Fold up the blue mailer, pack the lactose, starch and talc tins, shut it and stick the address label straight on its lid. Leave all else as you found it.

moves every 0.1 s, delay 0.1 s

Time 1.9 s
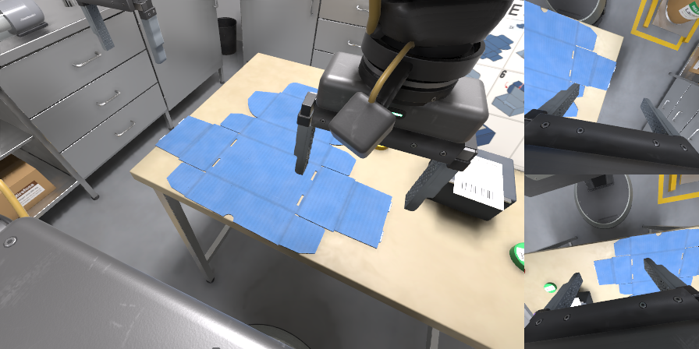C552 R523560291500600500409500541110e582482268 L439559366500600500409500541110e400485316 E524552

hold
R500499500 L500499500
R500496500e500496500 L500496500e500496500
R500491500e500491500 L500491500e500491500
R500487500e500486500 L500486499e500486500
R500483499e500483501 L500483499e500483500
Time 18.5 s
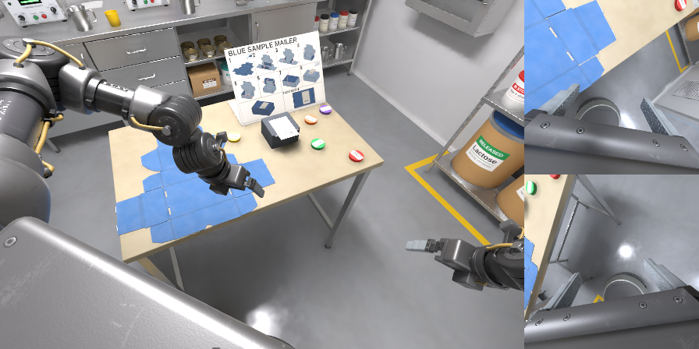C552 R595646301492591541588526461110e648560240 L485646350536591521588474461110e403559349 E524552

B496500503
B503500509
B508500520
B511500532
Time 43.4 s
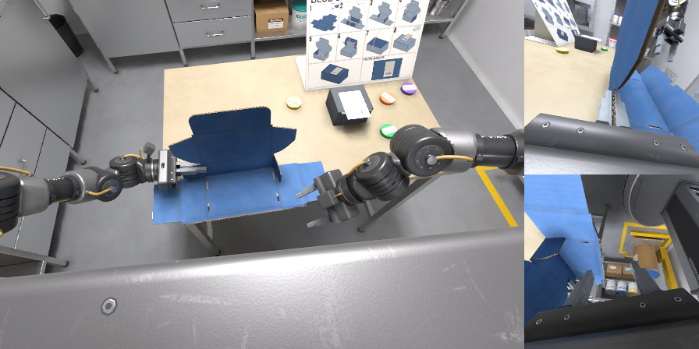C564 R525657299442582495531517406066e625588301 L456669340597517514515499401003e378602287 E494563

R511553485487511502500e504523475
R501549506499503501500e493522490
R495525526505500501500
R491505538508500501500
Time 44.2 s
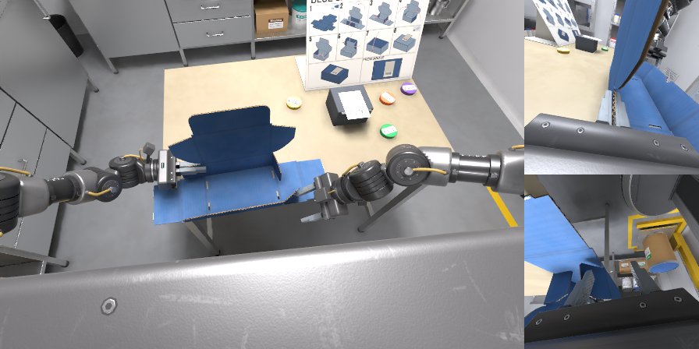C564 R523675312437578499516512402065e624596296 L456669340597517515515499401003e378603287 E494563

R466498509499500500460
R466499501497500499473
R468500497494500499500
R470500496492500499500e469504520
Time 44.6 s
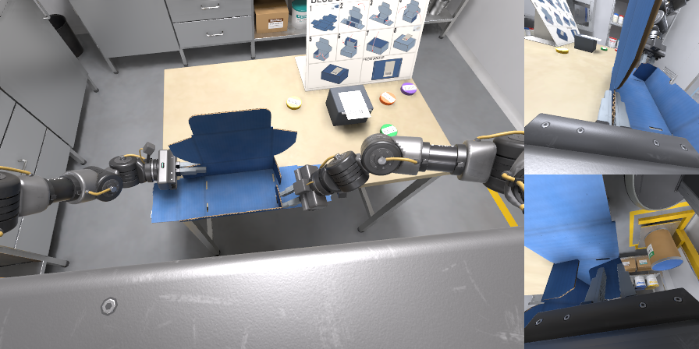C564 R510674315438578497516510402022e613600303 L456669340598517514514499401003e378602287 E494563

R471501497491500498500
R478500498493500499500
R489500498
R498500498499500500500
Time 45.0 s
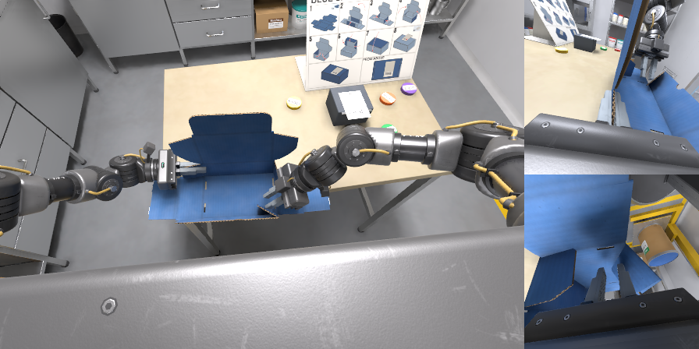C564 R500674314439579489516499401022e602602310 L456669340598517513514498401003e378602287 E494563

hold
R503486500
R507465502500500500509
R511456505504494499500
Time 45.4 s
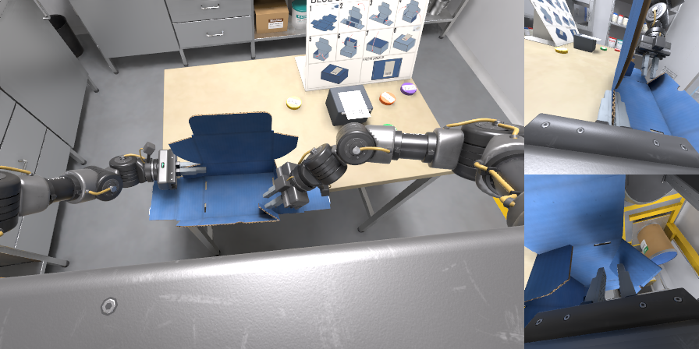C564 R501671314439579489516499401022e601601311 L456669340598517514514499401003e378602288 E494563

R512461507511483497500
R510475509518472494500
R507488512523464493500
R506497514525460492500
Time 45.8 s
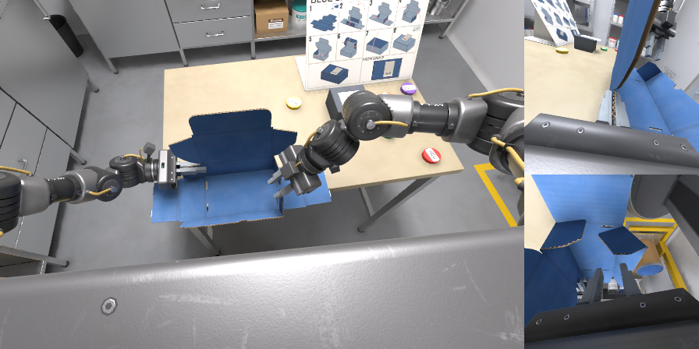C564 R505657317447584488543515411031e603590318 L456669340598517514514499401003e378602288 E494563

R507500515526459492500e478476521
R507500514527459492500
R507500513527460492500
R507500512527459492500
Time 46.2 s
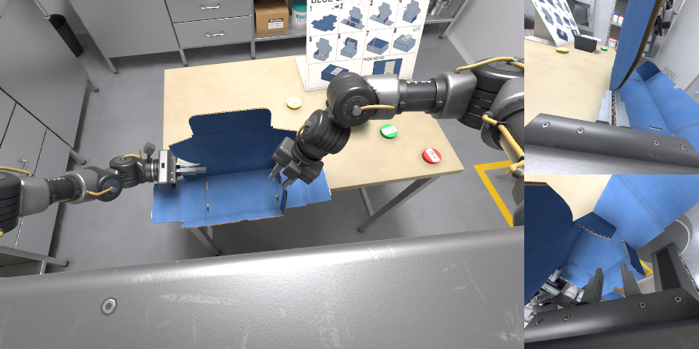C564 R508657323462592495585533459031e595581326 L456669340598517514515499401003e378603287 E494563

R507500513526460492500
R505500511520469494500
R503500505510485497500
R501500501
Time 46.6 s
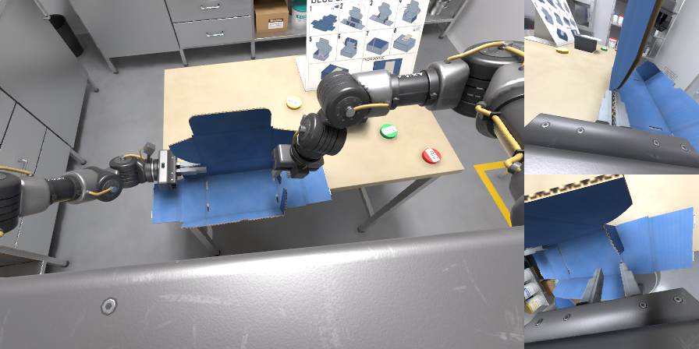C564 R510657328470595509595528515031e590576329 L456669340598517514515499401003e378603287 E494563

hold
hold
R499519498510504493500
R499536496521507487500
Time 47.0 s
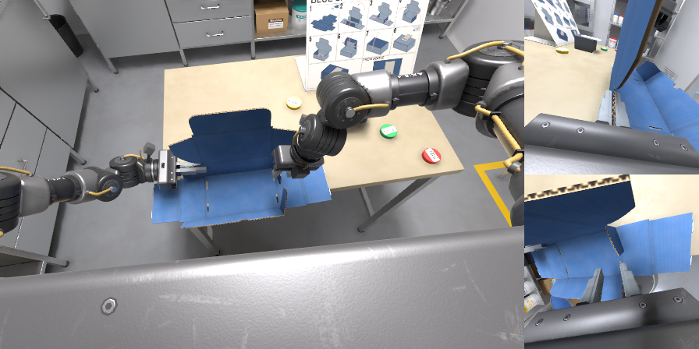C564 R510657328471595511595527516031e590576329 L456669340598517514515499401003e378603287 E494563

R497539495529506487500e432531502
R498531496531505490500e420525498
R498523498527503494500e420517495
R497516500521501497500e417503493
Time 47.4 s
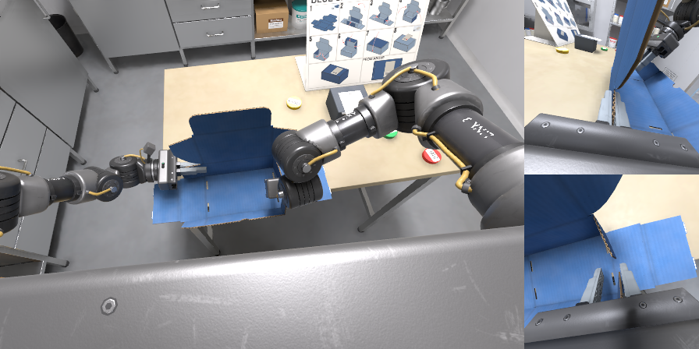C564 R510672326489587548599505514031e566586330 L456669340598517514515499401003e378603287 E494563

R499514502515500498500e413486492
R500512508502501498500e457473502
R499511511490501497500e513476512
R498507513487500498500e538486513
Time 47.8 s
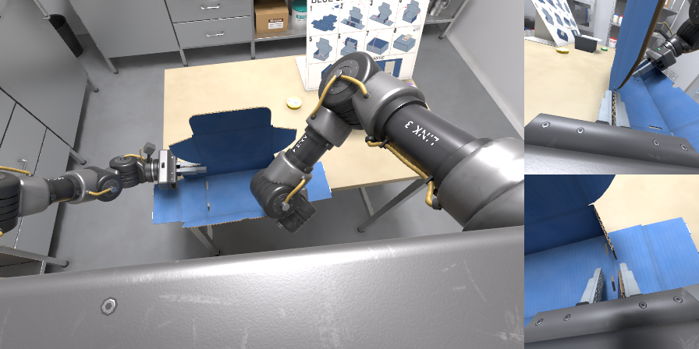C564 R510677328492581558599500513031e539582329 L457669341597517515515499401003e379602288 E494563

R497504516491500499500e534495509
R497501518497500500500e523501503
R496500518502500501469e515503501
R497500512e508503500
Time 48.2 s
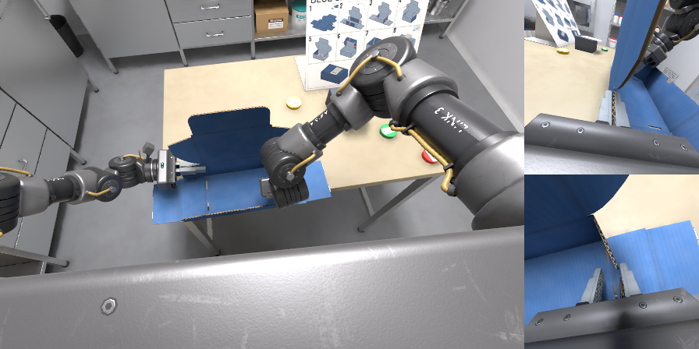C564 R508678332494587549599500514031e550579333 L456669340597517515515499401003e377603287 E494563

hold
hold
hold
hold
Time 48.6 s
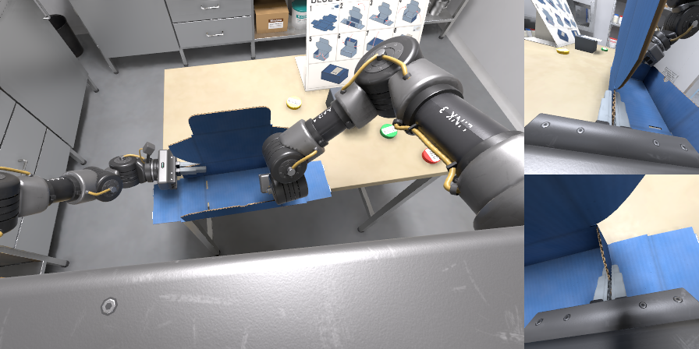C564 R508678335493586550599500514003e552579333 L456669341597517515515499401003e378602288 E494563

hold
hold
R500500500500500500500
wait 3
R500500500500500500500
hold
hold
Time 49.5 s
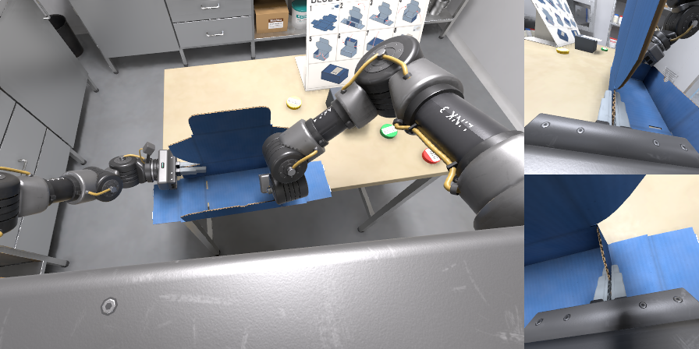C564 R508678335493587550599500514003e553578333 L456669340598517515515499401003e378602287 E494563

hold
R500500500500500500527
hold
hold
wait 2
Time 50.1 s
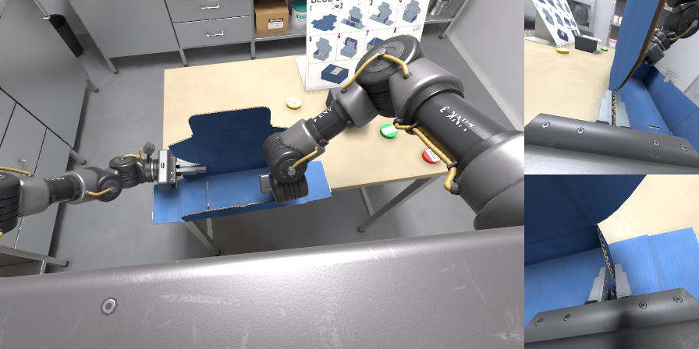C564 R508678335493587549599500514021e553578333 L456669340597517515515499401003e378603287 E494563

hold
R501499499
R502493496502499500500e504504499
R504489492504498501500
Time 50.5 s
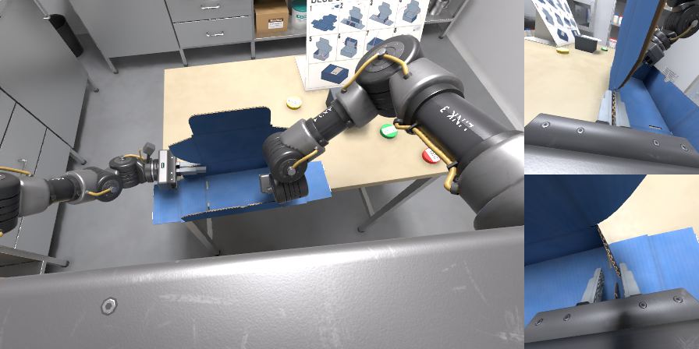C564 R508678335493587549599500514030e553578333 L456669340598517515515499401003e378603287 E494563

R506494486508499501500
R506502483513500501500e470526486
R502508487509500501500e473519489
R498511498497500499500e502500501
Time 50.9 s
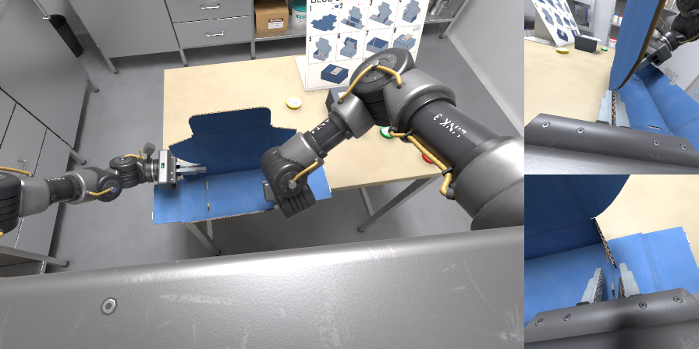C564 R510675330491581558599500516030e549584330 L456669340598517514515499401003e378603287 E494563

R496511510489500498500e525489508
R495508517489500499500e529491507
R495504519e523499503
R496502520500500500500e515503500
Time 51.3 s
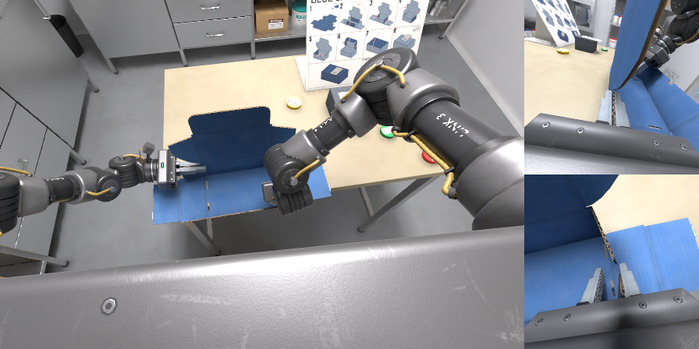C564 R509678331492586550599500516030e554582332 L456669341597517515515499401003e378602288 E494563

R497501515503500500470
R498502509
hold
R499502502502501501500
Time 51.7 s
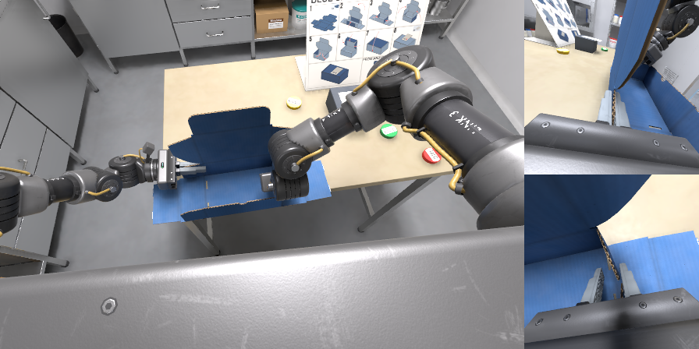C564 R508678336492587549599500517027e559582332 L456669341597517515515499401003e378602287 E494563

hold
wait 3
L500500500500500500500
hold
hold
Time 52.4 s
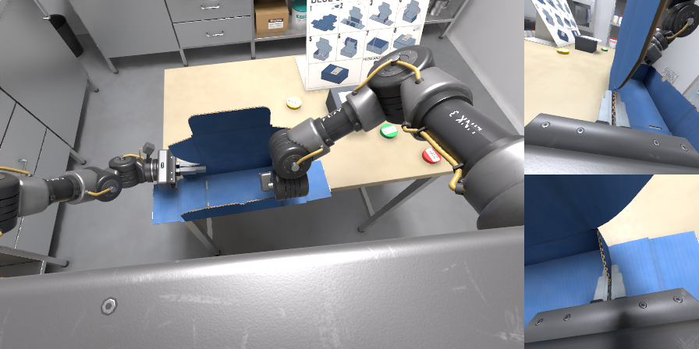C564 R508678336491586550599500516003e559582332 L456669340597517515515499401003e378602287 E494563

hold
L500500500500500500527
hold
hold
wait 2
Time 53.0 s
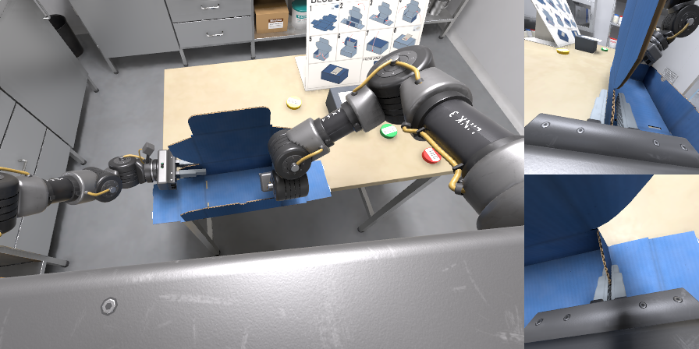C564 R508678336491586550599500516003e558582332 L456669340597517515515499401025e378602287 E494563

hold
L493499500
L476496497
L459494494500500501500
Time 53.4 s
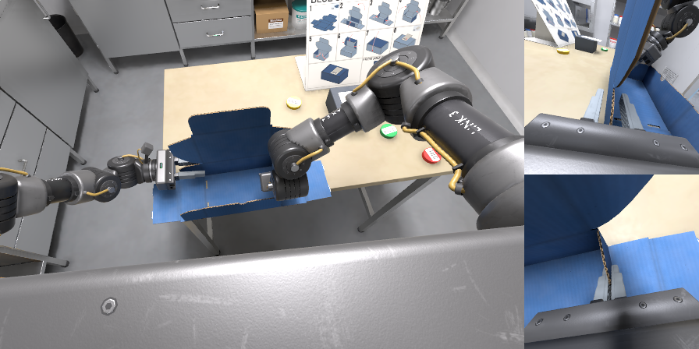C564 R508678336492586550599500516003e558582332 L454668340597517515515499401030e377602287 E494563

L453492492
L457493494495499500470
L467496498483494500500
L479499502471490500500
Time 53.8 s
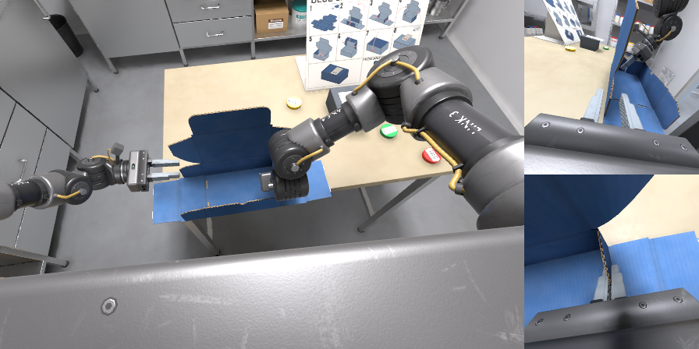C564 R508678336492586550599500516003e559582332 L436666338597518516517494402029e369597282 E494563

L487501504462487500500
L492503506457486500500
L495504506456485500500
L497503507456485500500
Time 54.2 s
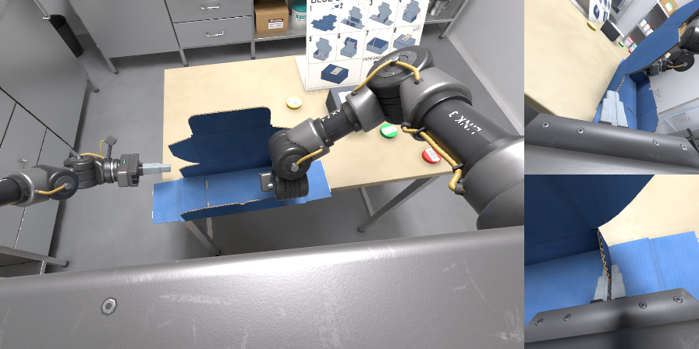C564 R508678336492586550599500516003e558582332 L431666339594529520534445424000e363593279 E494563

L497504507456485501500
L497504507456485501500
L496504507455485501500
L502504506462487501500
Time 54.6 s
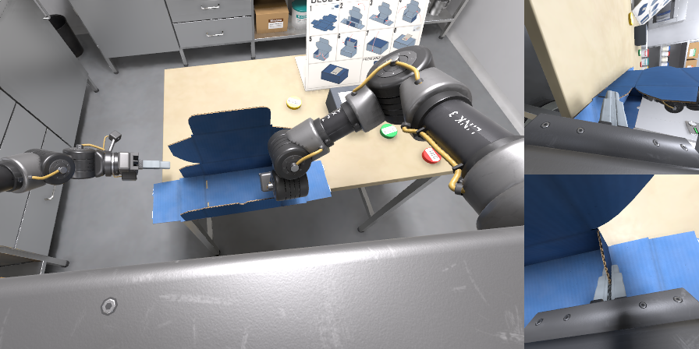C564 R508678336492586550599500516003e558582332 L429668342589541519544415471000e362589281 E494563

L515506505479493500500
L527508502493497500500
L530509497500499501500
R500503501 L526507490502497503500
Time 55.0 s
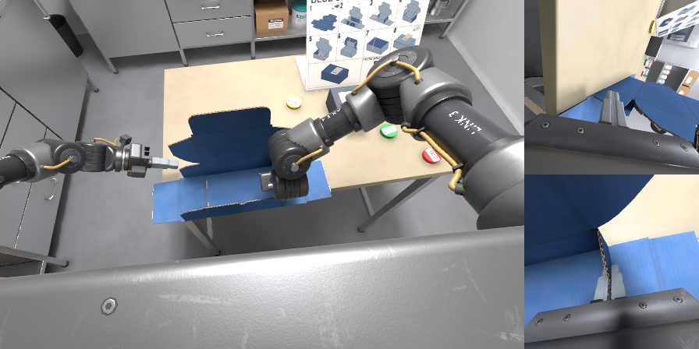C564 R508678336492586550599500516003e558582332 L434670343587547514546412508000e365590284 E494563

L517504480504493507500
L511501473505489512500
L514500472507487519500e481493477
L520500477509486524500e491497488
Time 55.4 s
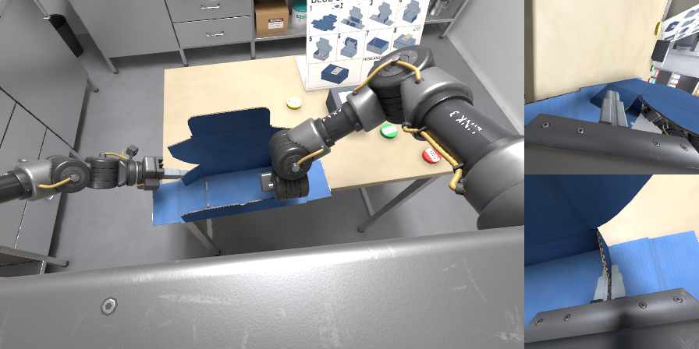C564 R508678336491586550598501517003e559582332 L443672335578556527556418509000e361591278 E494563

L525499483510486527500e505507501
L528500491510487528500
L530500499511489530500
L529500507510491530500
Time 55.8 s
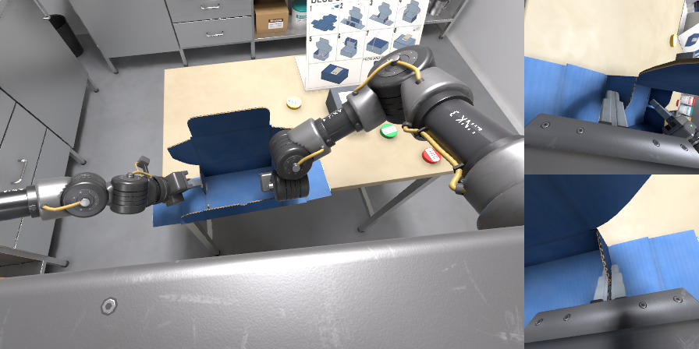C564 R508678336491586550599501517003e559582332 L453672329545575549582443512000e362593277 E494563

L528500515508494528500
L524500519506496522500
L514500513
L505494503499501499500
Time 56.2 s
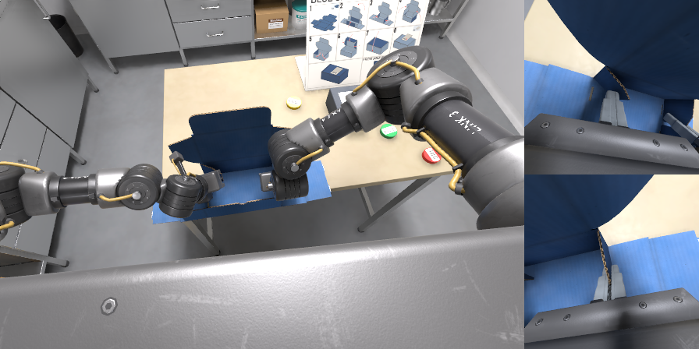C564 R507678336492586550599501516003e558582332 L463672334513579560595473515000e381603290 E494563

L499478492492505484500
L496466482485504472540e457475482
L492467472479496469540
L489475465474485472540
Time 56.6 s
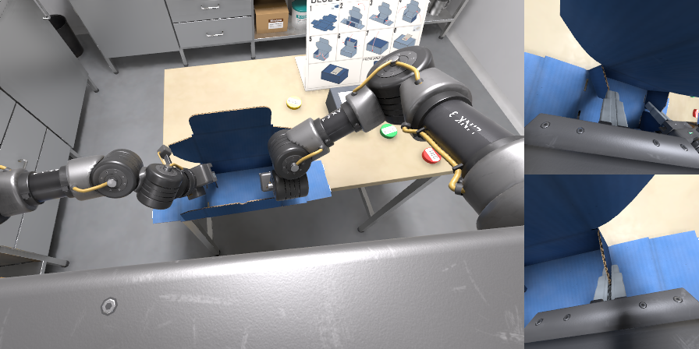C564 R508678336492586550599500516003e559582332 L462662329535580548586452517000e375599287 E494563

L487486460469475477540
L486494457467469481540
L485497456466467483530
L487499462471472487500
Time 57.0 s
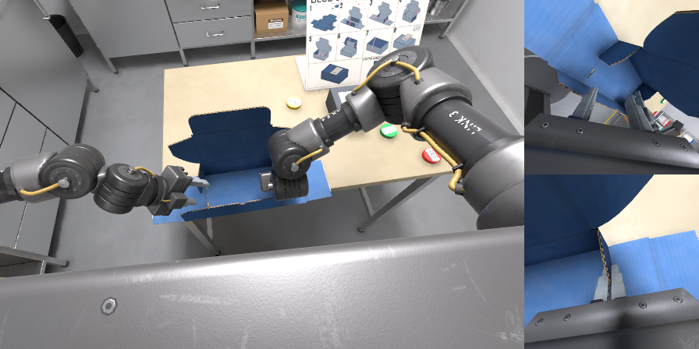C564 R508678336492586550599500516003e558582332 L456656313548583529553447566058e362591280 E494563

L492500478482484493500
hold
L501500500
L501500501500500500500
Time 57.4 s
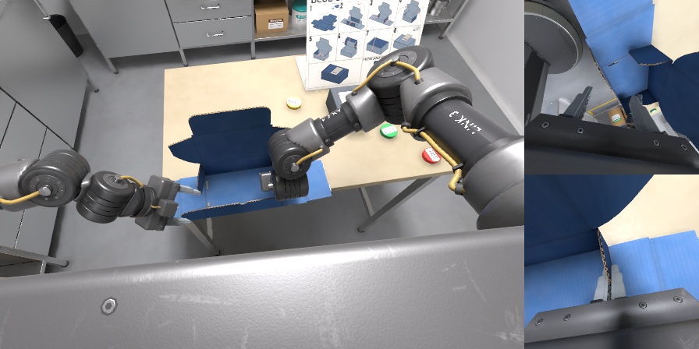C564 R508678336492586550599500516003e559582332 L454656305550584521533459585066e358589275 E494563

hold
hold
L494499482487486494500
L488500465474473487500
